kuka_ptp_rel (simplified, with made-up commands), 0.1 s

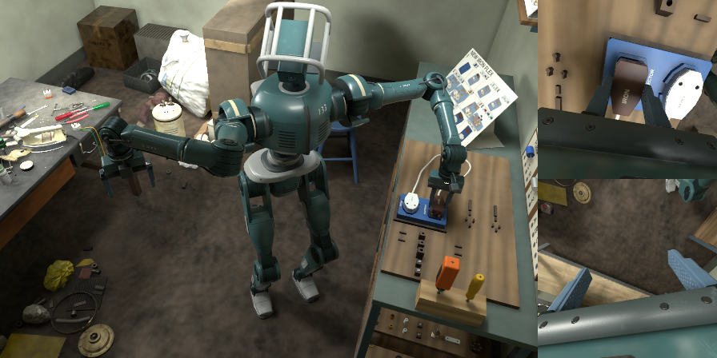R joints 113 13 70 106 64 97 55, 164 -571 345, 0 0 -100, 0 100 0, 110. L joints 95 90 -112 111 -94 68 -20, 368 434 94, 11 -8 -99, -65 -76 -1, 41. Torso joints 431. Base. Camera 1164 -519 1253, -68 26 -69, 36 93 0

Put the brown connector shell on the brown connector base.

L: PTP_REL {A1 -0.29, A2 -0.24, A3 -0.19, A4 -0.15, A5 -0.14, A6 -0.47, A7 0.12}
L: GRIP(31.3)
